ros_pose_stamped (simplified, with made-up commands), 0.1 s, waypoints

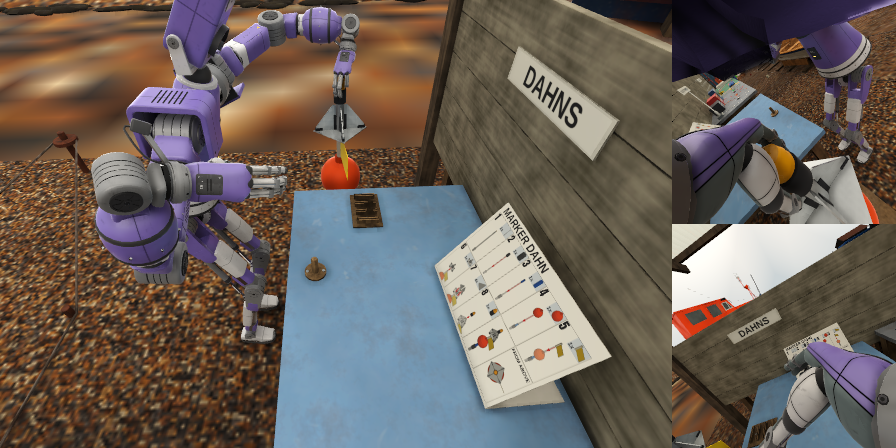R 263 -402 1290, 27 84 -47, 95 -31 0, 96, tips 15 -12 123, 21 106 124, 4 106 125, -13 107 122. L 461 357 1115, 0 1 -100, 27 96 1, 57, tips 15 -11 124, 24 -83 126, 6 -83 125, -10 -40 66. Base. Camera 408 -927 1658, 1 71 -71, 100 -3 -2
right_pose: {position: {x: 0.2625, y: -0.4023, z: 1.2900}, orientation: {x: -0.694, y: -0.504, z: -0.415, w: 0.304}}
right_gripper: {position: 0.0960}
right_thumb: {thumb_x: 0.0150, thumb_y: -0.0121, thumb_z: 0.1230}
right_index: {index_x: 0.0211, index_y: 0.1057, index_z: 0.1242}
right_middle: {middle_x: 0.0040, middle_y: 0.1064, middle_z: 0.1253}
right_ring: {ring_x: -0.0125, ring_y: 0.1067, ring_z: 0.1216}
left_pose: {position: {x: 0.4613, y: 0.3571, z: 1.1154}, orientation: {x: -0.135, y: -0.991, z: -0.004, w: 0.002}}
left_gripper: {position: 0.0566}
left_thumb: {thumb_x: 0.0147, thumb_y: -0.0110, thumb_z: 0.1244}
left_index: {index_x: 0.0241, index_y: -0.0827, index_z: 0.1256}
left_middle: {middle_x: 0.0062, middle_y: -0.0826, middle_z: 0.1252}
left_ring: {ring_x: -0.0098, ring_y: -0.0398, ring_z: 0.0660}
base: {forward: 0.0000, left: 0.0000, turn_left: 0.000}

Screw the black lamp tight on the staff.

right_pose: {position: {x: 0.2630, y: -0.4018, z: 1.2904}, orientation: {x: -0.692, y: -0.504, z: -0.419, w: 0.303}}
right_thumb: {thumb_x: 0.0149, thumb_y: -0.0120, thumb_z: 0.1231}
right_index: {index_x: 0.0211, index_y: 0.1056, index_z: 0.1243}
right_ring: {ring_x: -0.0126, ring_y: 0.1067, ring_z: 0.1216}
left_pose: {position: {x: 0.4614, y: 0.3591, z: 1.1154}, orientation: {x: 0.296, y: -0.955, z: 0.002, w: 0.000}}
left_gripper: {position: 0.0569}
left_thumb: {thumb_x: 0.0148, thumb_y: -0.0115, thumb_z: 0.1244}
left_index: {index_x: 0.0241, index_y: -0.0829, index_z: 0.1256}
left_middle: {middle_x: 0.0062, middle_y: -0.0839, middle_z: 0.1251}
left_ring: {ring_x: -0.0098, ring_y: -0.0399, ring_z: 0.0659}
base: {forward: 0.0000, left: 0.0004, turn_left: 0.000}
